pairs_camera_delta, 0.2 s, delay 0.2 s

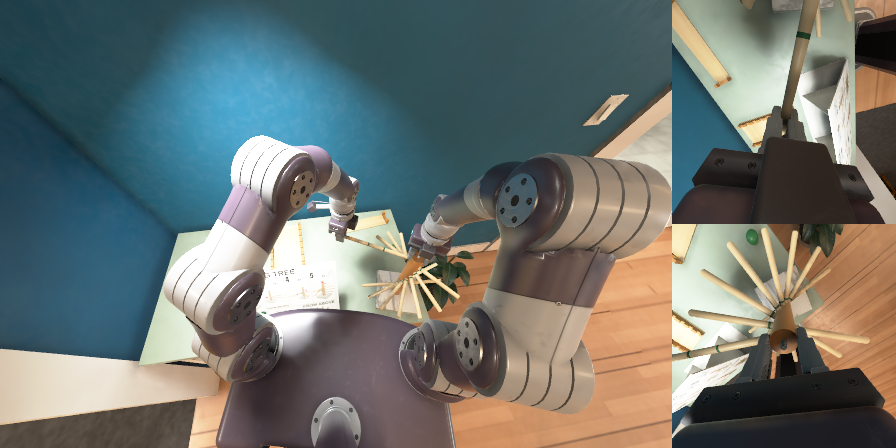R 245 98 664, 0 57 82, 91 33 -23, 37. L 17 40 738, -1 58 82, -36 76 -54, 11. Base. Camera 933, 0 -57 -82

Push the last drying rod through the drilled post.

R: position x=+1 y=+0 z=+0 grip=-10 | L: position x=+77 y=+25 z=-17 rotation rx=-0.1 ry=+0.2 rz=-0.1 grip=-11 | base forward=+0 left=+0 turn_left=+0.0
